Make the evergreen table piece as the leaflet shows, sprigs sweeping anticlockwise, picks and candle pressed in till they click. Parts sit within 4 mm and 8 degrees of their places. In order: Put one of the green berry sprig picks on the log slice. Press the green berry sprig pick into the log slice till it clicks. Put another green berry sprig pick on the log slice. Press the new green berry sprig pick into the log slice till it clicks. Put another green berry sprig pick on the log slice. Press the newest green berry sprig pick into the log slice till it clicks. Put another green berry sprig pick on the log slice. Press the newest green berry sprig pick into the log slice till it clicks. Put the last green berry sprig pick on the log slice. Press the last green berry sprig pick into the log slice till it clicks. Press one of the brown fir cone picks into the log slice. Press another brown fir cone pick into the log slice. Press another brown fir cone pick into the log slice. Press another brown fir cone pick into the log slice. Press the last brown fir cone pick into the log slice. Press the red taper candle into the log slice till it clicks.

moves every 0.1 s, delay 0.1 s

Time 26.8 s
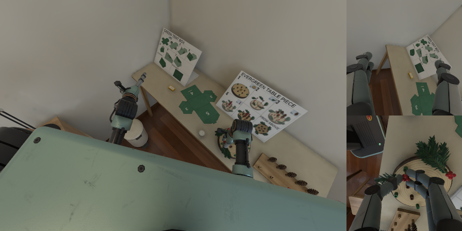C563 R584699303502600498542501591005t500489645i512513646m488510646e564630227 L450632364488538592583453531126t500575645i512426647m488426647e436628235

R500502499
hold
hold
R500502499
R500505499i500491496
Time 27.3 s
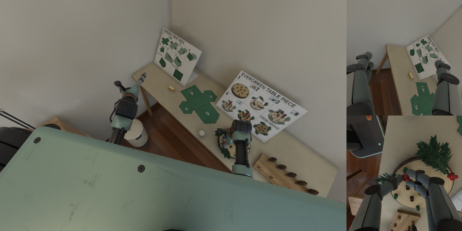C563 R584700303502600498542501591005t500489645i512513646m488510646e564630228 L450632364487538592583453531126t500575645i512426647m488426647e436628235

R500504499
Rt500507497i500493497m500495498
Rt500502499i500498499m500498499
Rt500499500i500501500m500501500
Rt500498500i500502500m500502500
Rt500497500i500504500m500503500
Rt500496500i500504500m500505500
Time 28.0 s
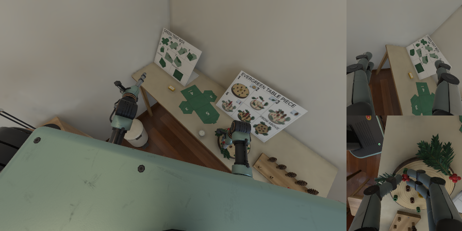C563 R584701303502600498542501591009t500487645i512514646m488512646e564630228 L450632364487538592583453531126t500575645i512426647m488426647e436628235

Rt500494500i500507500m500508500
Rt500495500i500504500m500506500
R500499499t500496500i500502500
hold
R500498499
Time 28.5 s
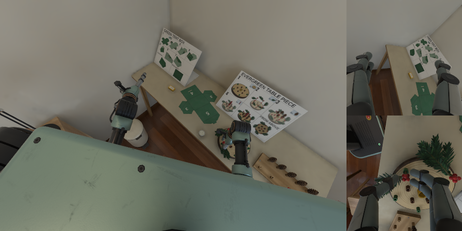C563 R584702303502600498542501591022t500480645i512520646m488519646e564630228 L450632364487538592583453531126t500575645i512426647m488426647e436628235

R499491498
R499484497
R496484491
R494490487
R495497490
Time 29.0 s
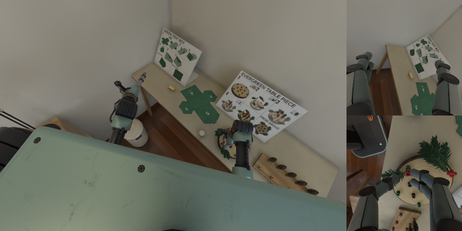C563 R583696300502600498542501591023t500480645i512520646m488520646e563630225 L450632363487538592583453531126t500575645i512426647m488426647e436628235

R498503496
R500507499
R501509500
R501509499i500500501
R500511498
